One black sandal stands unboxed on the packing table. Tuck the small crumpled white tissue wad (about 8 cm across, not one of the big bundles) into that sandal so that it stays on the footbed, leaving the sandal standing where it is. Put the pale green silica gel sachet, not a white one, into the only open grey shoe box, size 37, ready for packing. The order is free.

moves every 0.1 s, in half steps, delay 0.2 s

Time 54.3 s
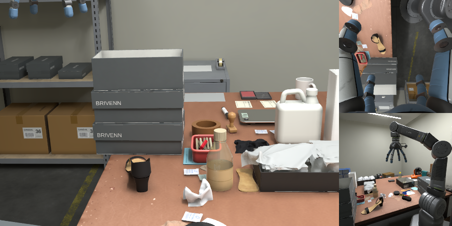C518 R429519505500600500435500576150t500414647i586500647m500586647r414500647e361501463

hold
R514516502500496500500t500506500i494500500m500494500r506500500
R538542503500490500500t500512500i489500500m500489500r511500500
R563572504500482500500t500511500i489500500m500489500r511500500e520500508
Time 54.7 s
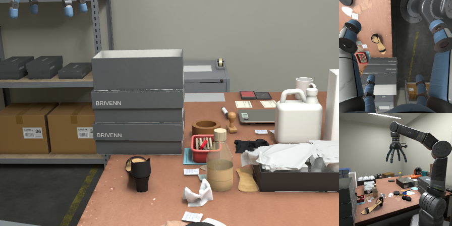C518 R429519505500600500435500576150t500414647i585500647m500585647r415500647e361501463

R583592505500478500500t500509499i490500499m500490499r510500499e530502511
R592604505500476500500t500506500i489500500m500489500r511500500e541502515
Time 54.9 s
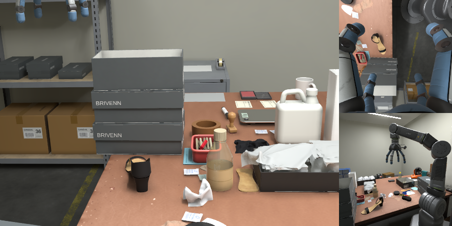C518 R432522506500600500433500574138t500423647i577500647m500577647r423500647e362501464

R597608505500474500500t500505500i489500500m500489500r511500500e548506516
R597606505501474497500t500505500i488500500m500488500r512500500e570518491
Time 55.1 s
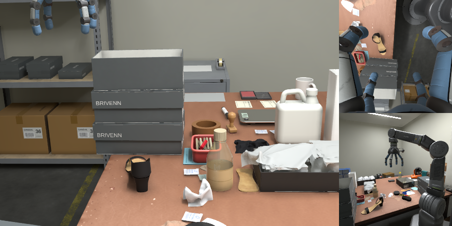C518 R439530506500600500428500569127t500428647i571500647m500571647r429500647e364501465

R599608506501474497500t500507500i489500500m500489500r511500500e599538456
R600612507501474497500t500508500i489500500m500489500r511500500e626562434
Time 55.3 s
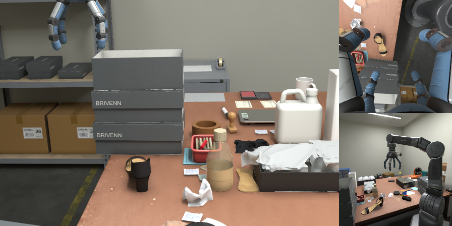C518 R446539506499600500423500564117t500431647i564500647m500564647r436500647e368502466

R603616508500472500500t500508500i495500500m500495500r505500500e633574439
R601616509500472500500t500508500i495500500m500495500r505500500e621574461
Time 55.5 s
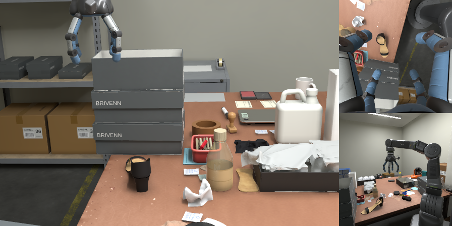C518 R454547507500600500419500558106t500436647i558500647m500558647r442500647e374504464

R601616509499472498500t500509500i496500500m500496500r504500500
R601614509499474498500t500499500i495500500m500495500r505500500
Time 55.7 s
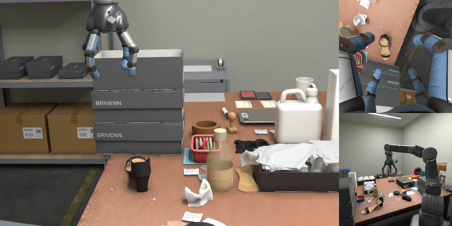C518 R463556507500600500414500552097t500441647i554500647m500554647r446500647e385509458

R600614507499474498500t500511498i479500496m500479496r521500496
R600612507500474500500t500504500i499500500m500499500r501500500
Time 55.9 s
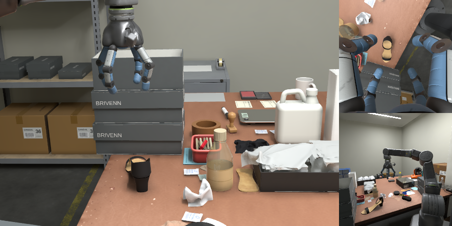C518 R471566508500600500411500545090t500446647i552500647m500552647r448500647e395515456

R599614506500472500500t500512499i490500498m500490498r510500498
R600614507501472497500t500499500i510500501m500510501r490500501
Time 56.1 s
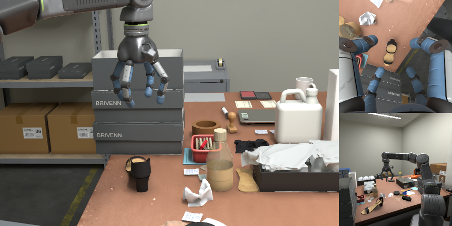C518 R479575509500600500408500538077t500449646i542500645m500542645r458500645e403521457

R599614506501472497500
R598614506501474497500t500495501
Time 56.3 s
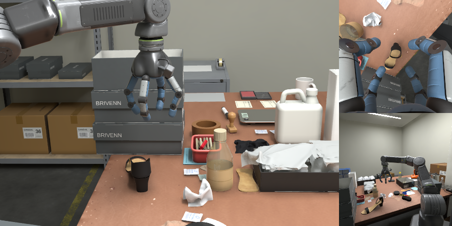C518 R487584509499600500405499531072t500454646i542500646m500542646r458500646e410527458

R595616506499474498500e567586547
R586622506499474498500e558584551
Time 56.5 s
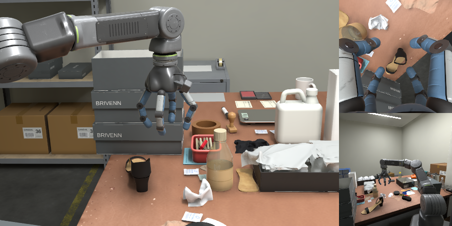C518 R493591510500600500403500525079t500452646i547500646m500547646r453500646e417534460

R574628505499474498500e548580550
R558628504500474500500e540574538
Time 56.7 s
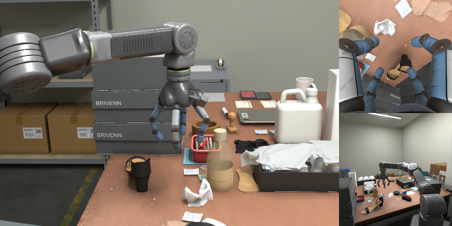C518 R503602510500600500401500516085t500449647i550500646m500550646r450500646e422542464

R539622502499476498500
R522596500499482498500
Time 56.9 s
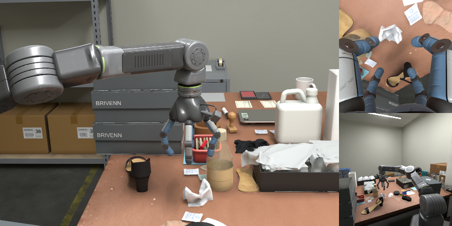C518 R508610511500600500401500511085t500449647i550500646m500550646r450500646e427548468

R509558500
R504526500
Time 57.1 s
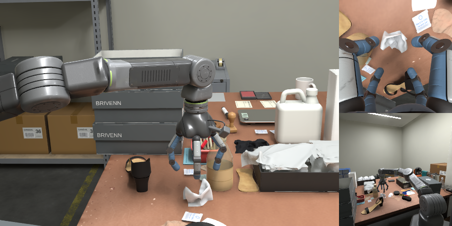C518 R511620511499600500400499503085t500449647i550500646m500550646r450500646e430554471

hold
hold
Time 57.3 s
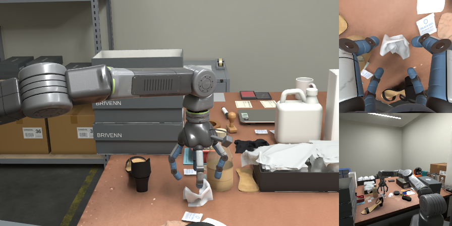C518 R513627511500600500400500499085t500449647i550500646m500550646r450500646e431558471

hold
R502518499t500503499i497500500m500497500r503500500
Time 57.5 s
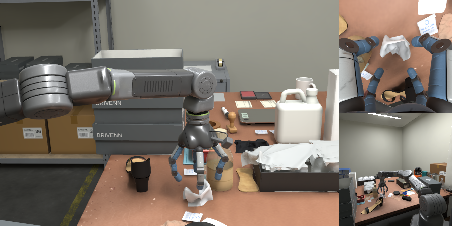C518 R513628511500600500400500499085t500449647i550500646m500550646r450500646e431558471

R502538499t500505499i495500500m500495500r505500500
R504554498t500505500
R502558499t500505500i495500500m500495500r505500500
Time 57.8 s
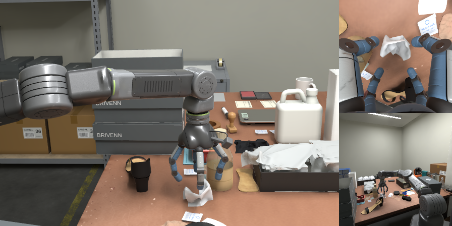C518 R513628511500600500400500499084t500450647i550500646m500550646r450500646e431558471

R504554498t500504500i495500500m500495500r505500500
R502544499t500505500
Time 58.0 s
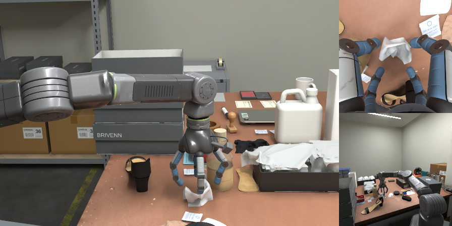C518 R513632511500600500400500499077t500453646i547500646m500547646r453500646e431560471

R502528499t500504500i495500500m500495500r505500500
Rt500504500i496500500m500496500r505500500
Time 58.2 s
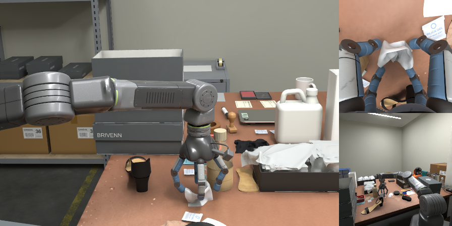C518 R513637511500600500400500499072t500456646i544500646m500544646r456500646e432563471

R500506500t500504500i495500500m500495500
Rt500504500i496500500m500496500r504500500
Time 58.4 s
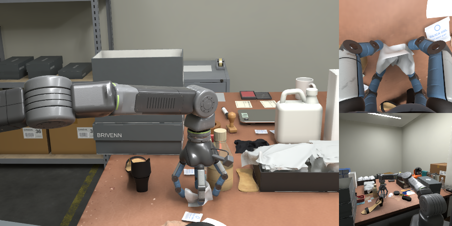C518 R514640511500600500400500499067t500459646i542500646m500542646r458500646e432564471

Rt500504500i496500500m500496500r504500500
Rt500504500i496500500m500496500r504500500
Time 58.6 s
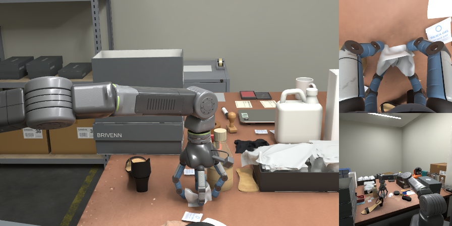C518 R514641511500600500400500499062t500461646i539500646m500539646r461500646e432564471

Rt500504500i496500500m500496500r504500500
Rt500504500i496500500m500496500r504500500
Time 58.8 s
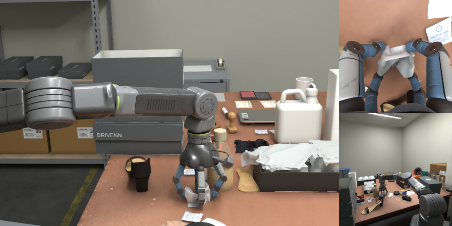C518 R514641511500600500400500499057t500464646i537500646m500537646r463500646e432564471

Rt500504500i496500500m500496500r504500500
Rt500504500i496500500m500496500r504500500
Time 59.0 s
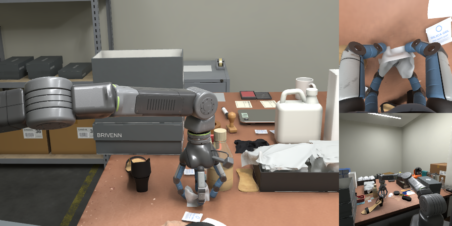C518 R514641511500600500400500499053t500466646i535500646m500535646r465500646e432564471

Rt500504500i496500500m500496500r504500500
Rt500504500i496500500m500496500r504500500
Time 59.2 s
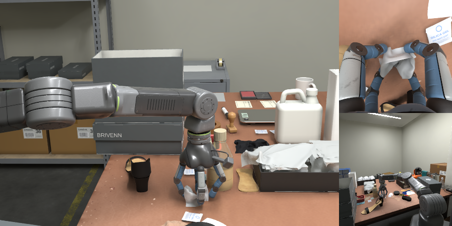C518 R514641511500600500400500499047t500469646i532500646m500532646r468500646e432564471

Rt500504500i496500500m500496500r504500500
Rt500504500i496500500m500496500r504500500
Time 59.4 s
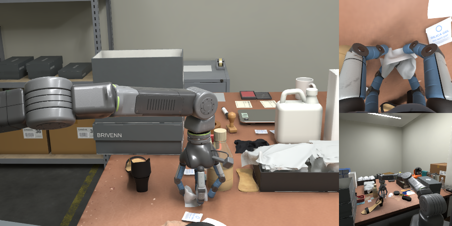C518 R514641511500600500400500499043t500471646i530500646m500530646r470500646e432564471

Rt500504500i496500500m500496500r504500500
Rt500504500i496500500m500496500r504500500
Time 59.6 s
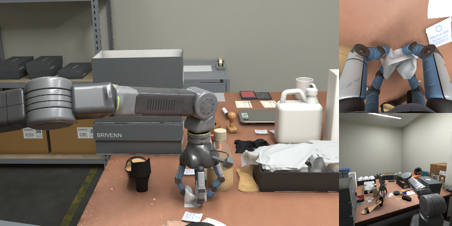C518 R514641511500600500400500499039t500473646i528500646m500528646r472500646e432564471

Rt500504500i496500500m500496500r504500500
Rt500504500i496500500m500496500r504500500
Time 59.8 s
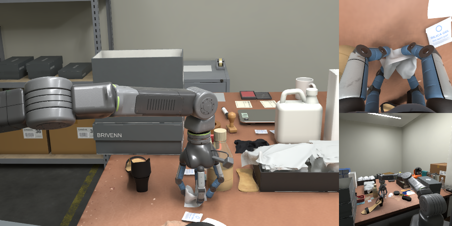C518 R514641511500600500400500499033t500476646i525500646m500525646r475500646e432564471

Rt500504500i496500500m500496500r504500500
Rt500504500i496500500m500496500r504500500
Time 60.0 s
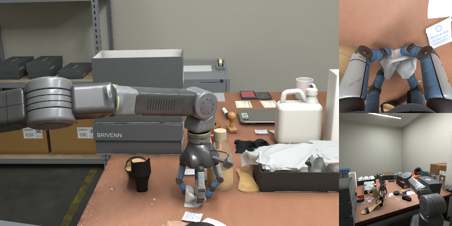C518 R514641511500600500400500499029t500479646i523500646m500523646r477500646e432564471

Rt500504500i495500500m500495500r505500500
R500496500t500504500i495500500m500495500r505500500
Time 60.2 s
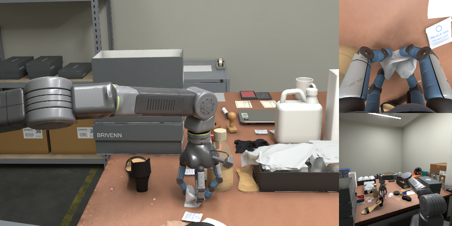C518 R514641511500600500400500499024t500481646i521500646m500521646r479500646e432564471

R500484500t500504500i495500500m500495500r505500500
R500466500t500504500i495500500m500495500r505500500e497480504
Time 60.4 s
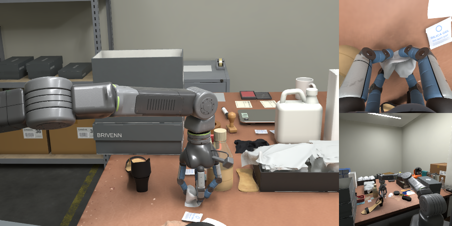C518 R514641511500600500400500499019t500484646i519500646m500519646r481500646e432564471

R500444500t500504500i495500500m500495500r505500500e494470505
R500426500t500504500i495500500m500495500r505500500e492464506
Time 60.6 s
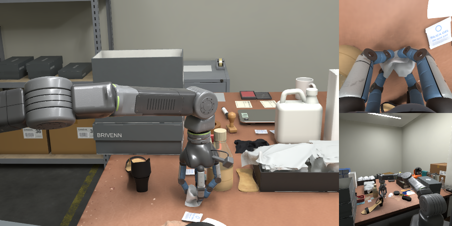C518 R513640511500600500400500499014t500486646i516500647m500516647r484500647e432564471

R500420500t500504500i495500500m500495500r505500500e492466506
R500424500t500504500i494500500m500494500r506500500e493470508
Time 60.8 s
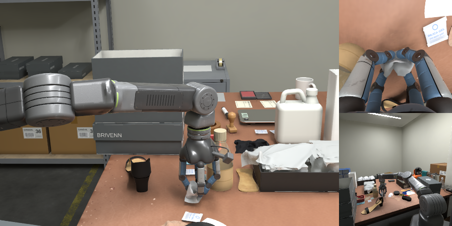C518 R513636511500600500400500499009t500488646i513500647m500513647r487500647e432562471

R500448500t500505500i494500499m500493499r507500499
R500470500t500507499i492500498m500492498
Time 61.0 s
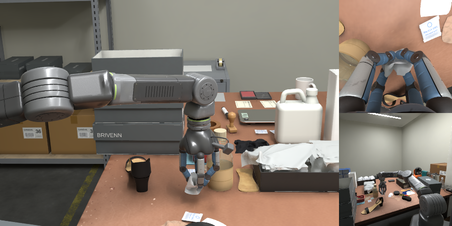C518 R514630511500600499400500499006t500490647i511500647m500511647r488500648e431559472

Rt500508499i490500499m500495498r504500498
Rt500504498i489501500
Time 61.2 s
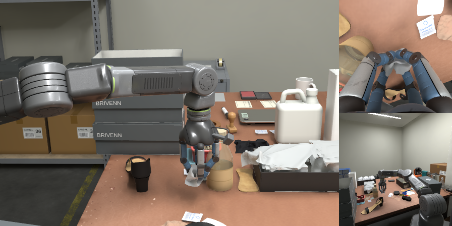C518 R514624511500600500400500499005t500490648i511500649m500511649r488500649e431557472

Rt500508496i490500495m501489495r512499495
Rt500511494i486500490m501482492r518499492
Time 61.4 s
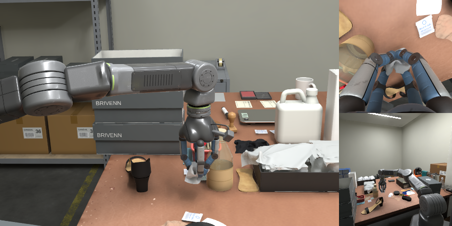C518 R513623511500600500400500499004t500491649i510500649m499511649r488501649e430557472

Rt500515492i481500486m501479489r522499489
Ri481501488
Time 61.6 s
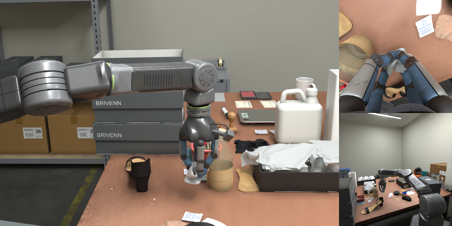C518 R513623511500600500400500499004t500491649i508500651m499511649r488501649e430557472

Rm501480489
hold
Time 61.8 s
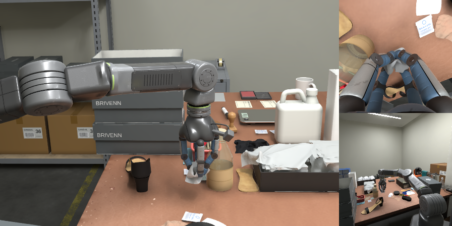C518 R513623511500600500400500499002t500492649i509499649m499510649r489500649e430557472

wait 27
R497470504500488500500
R491438509500474500500
R478412523500462500500
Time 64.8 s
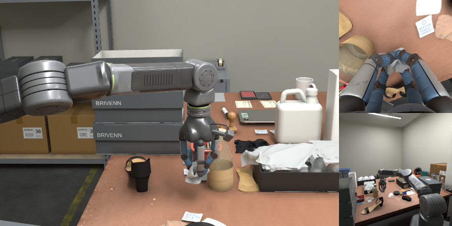C518 R513623511500600500400500499002t500492649i509499649m499510649r489500649e430557472

R463408537500456500500
R447422554501454502500
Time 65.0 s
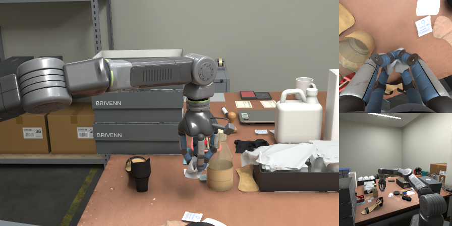C518 R513620511500600500400500494002t500492649i509499649m499510649r489500649e430555473

R432440568501454502500e476448492
R423464577501452502500e478452491
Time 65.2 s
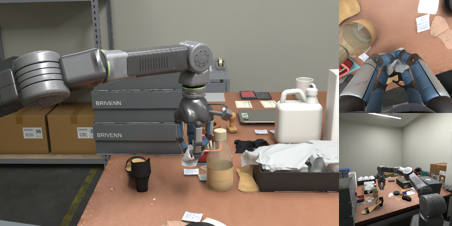C518 R510610515500600500402500479002t500492649i509499649m499510649r489501649e429552472

R416480583500452500500
R413490585500452500500
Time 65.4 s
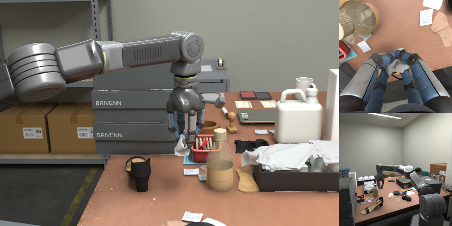C518 R504605520500600500406500466002t500492649i509499649m499510649r489501649e427548472

R413494585500454500500
R413496585500454500500
